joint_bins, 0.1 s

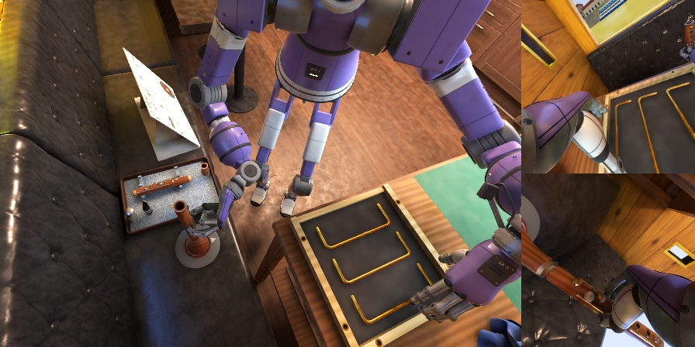R joints 36 25 -54 89 -76 -70 16, 493 -206 253, 56 -83 -1, 83 56 -4, 23, tips 16 27 124, 24 66 126, 7 66 125, -10 43 56. L joints 49 56 0 108 70 -82 -11, 501 340 447, -1 1 -100, -88 48 1, 96, tips 15 12 123, 21 -106 124, 4 -106 125, -13 -107 122. Torso joints 369. Base. Camera 679 -9 936, -51 -7 -86, -29 95 9

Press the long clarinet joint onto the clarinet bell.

128 128 128 128 129 129 130 22 129 130 127 128 128 128 128 127 128 128 128 128 128 128 128 128 128 128 128 255 128 128 128 128 128 128 128 128 128 128 128 128 128 128 128 128
